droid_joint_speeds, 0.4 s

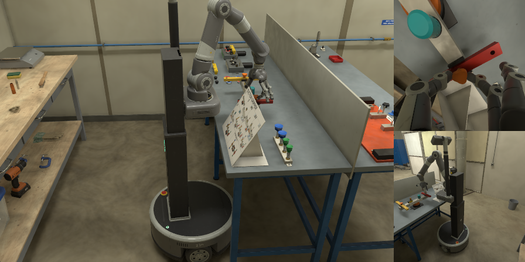R joints -23 12 -3 128 -16 52 48, 425 119 165, -5 -6 -100, 76 -65 0, 28, tips 0 -27 175, 30 98 175, 0 25 178, -30 94 176. Torso joints 808. Base. Camera -217 -1758 1078, 12 85 -51, 99 -15 -1

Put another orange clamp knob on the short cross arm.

[-0.14, 0.03, -0.28, -0.03, 0.30, 0.04, 1.83, 0.91, 0.000, 0.000, 0.000, 0.000, 0.000, 0.000, 0.000, 0.000, 0.000, 0.000, 0.000, 0.000, 0.000, 0.000, 0.000, 0.000]
